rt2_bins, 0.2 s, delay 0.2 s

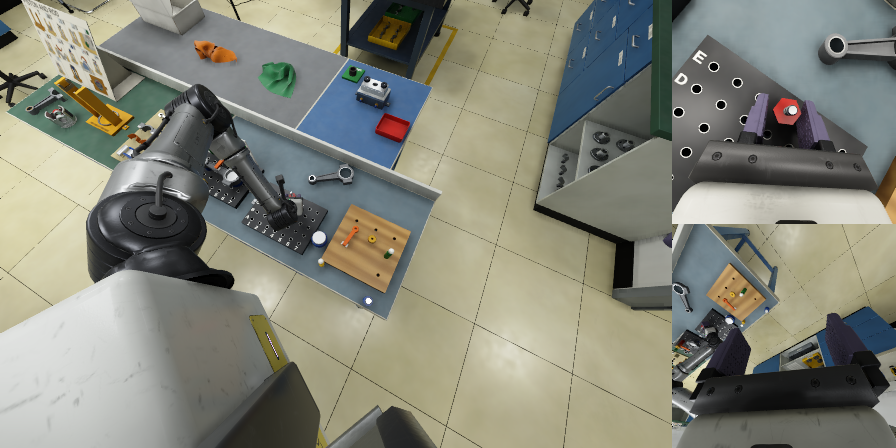R 555 -145 565, 0 0 -100, 0 -100 0, 94. L 266 471 27, 40 59 -70, 83 -56 -1, 38. Base. Head 57 69. Camera 190 47 794, 19 30 -93, 84 -54 0

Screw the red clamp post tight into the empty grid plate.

0 128 128 128 128 128 128 0 129 129 131 87 155 125 152 128 128 128 128 128
